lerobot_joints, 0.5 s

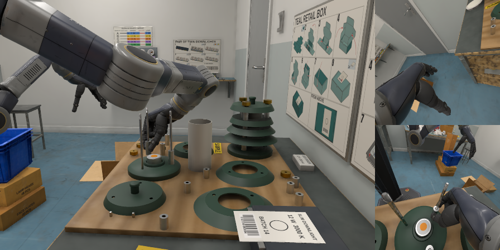R joints 33 62 -79 55 102 -94 -70, 451 -148 67, -41 -5 -91, -14 99 0, 2, tips 17 34 124, 16 58 125, 6 45 62, -10 43 56, -22 42 51. L joints 17 9 1 119 11 -92 -15, 436 273 118, 0 0 -100, -100 0 0, 96, tips 15 12 123, 21 -106 124, 4 -106 125, -13 -107 122, -28 -104 102. Torso joints 589. Base. Camera 67 -813 321, 60 76 -25, 79 -62 0
{"right_j1.pos": 33.2, "right_j2.pos": 61.7, "right_j3.pos": -79.2, "right_j4.pos": 54.7, "right_j5.pos": 102.4, "right_j6.pos": -94.4, "right_j7.pos": -70.1, "right_grip.pos": 2, "right_thumb_x.pos": 17.3, "right_thumb_y.pos": 34.4, "right_thumb_z.pos": 124.1, "right_index_x.pos": 16.1, "right_index_y.pos": 58.1, "right_index_z.pos": 125.2, "right_middle_x.pos": 6.5, "right_middle_y.pos": 44.9, "right_middle_z.pos": 62.4, "right_ring_x.pos": -10.2, "right_ring_y.pos": 42.6, "right_ring_z.pos": 56.1, "right_little_x.pos": -21.8, "right_little_y.pos": 41.9, "right_little_z.pos": 50.9, "left_j1.pos": 17.1, "left_j2.pos": 8.6, "left_j3.pos": 1.1, "left_j4.pos": 118.6, "left_j5.pos": 10.7, "left_j6.pos": -91.5, "left_j7.pos": -14.5, "left_grip.pos": 100, "left_thumb_x.pos": 15.0, "left_thumb_y.pos": 12.0, "left_thumb_z.pos": 123.1, "left_index_x.pos": 21.1, "left_index_y.pos": -105.7, "left_index_z.pos": 124.2, "left_middle_x.pos": 4.0, "left_middle_y.pos": -106.2, "left_middle_z.pos": 125.3, "left_ring_x.pos": -12.6, "left_ring_y.pos": -106.9, "left_ring_z.pos": 121.5, "left_little_x.pos": -28.2, "left_little_y.pos": -104.4, "left_little_z.pos": 102.2, "t1.pos": 588.8, "forward.pos": 0.0, "left.pos": 0.0, "turn_left.pos": 0.0}

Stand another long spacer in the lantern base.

{"right_j1.pos": 32.8, "right_j2.pos": 61.1, "right_j3.pos": -79.3, "right_j4.pos": 53.8, "right_j5.pos": 101.9, "right_j6.pos": -93.8, "right_j7.pos": -71.0, "right_grip.pos": 0, "right_thumb_x.pos": 20.1, "right_thumb_y.pos": 55.6, "right_thumb_z.pos": 115.6, "right_index_x.pos": 19.7, "right_index_y.pos": 37.1, "right_index_z.pos": 116.2, "right_middle_x.pos": 6.4, "right_middle_y.pos": 44.9, "right_middle_z.pos": 62.2, "right_ring_x.pos": -10.4, "right_ring_y.pos": 42.9, "right_ring_z.pos": 56.1, "right_little_x.pos": -21.4, "right_little_y.pos": 41.9, "right_little_z.pos": 50.9, "left_j1.pos": 17.1, "left_j2.pos": 8.6, "left_j3.pos": 1.1, "left_j4.pos": 118.6, "left_j5.pos": 10.7, "left_j6.pos": -91.6, "left_j7.pos": -14.5, "left_grip.pos": 100, "left_thumb_x.pos": 15.0, "left_thumb_y.pos": 12.0, "left_thumb_z.pos": 123.1, "left_index_x.pos": 21.1, "left_index_y.pos": -105.7, "left_index_z.pos": 124.2, "left_middle_x.pos": 4.0, "left_middle_y.pos": -106.2, "left_middle_z.pos": 125.3, "left_ring_x.pos": -12.6, "left_ring_y.pos": -106.9, "left_ring_z.pos": 121.5, "left_little_x.pos": -28.2, "left_little_y.pos": -104.4, "left_little_z.pos": 102.2, "t1.pos": 588.8, "forward.pos": -0.1, "left.pos": 0.0, "turn_left.pos": 0.0}
